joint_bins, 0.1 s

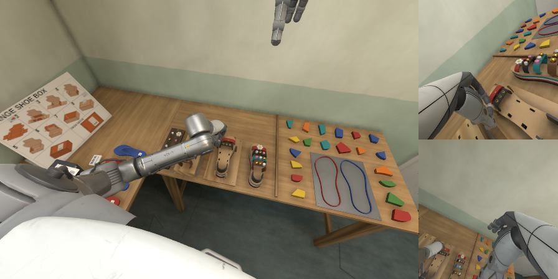R joints 111 35 -60 90 -102 102 -104, 546 69 622, 0 0 -100, 100 0 0, 104, tips 9 -10 133, 25 112 135, 7 113 135, -11 113 131. L joints 17 33 -37 109 14 -65 36, 605 202 104, 6 -1 -100, -97 24 -6, 0, tips 18 -39 122, 19 -62 123, 7 -49 68, -11 -47 60. Torso joints 882. Base. Head 24 52. Camera 125 33 762, 56 25 -79, 41 -91 0

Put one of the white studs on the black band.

128 128 128 128 128 128 128 255 128 128 128 128 128 128 128 128 128 128 128 128 131 124 126 122 126 130 128 0 128 128 128 128 128 128 128 128 128 128 128 128 128 128 128 128 128 128
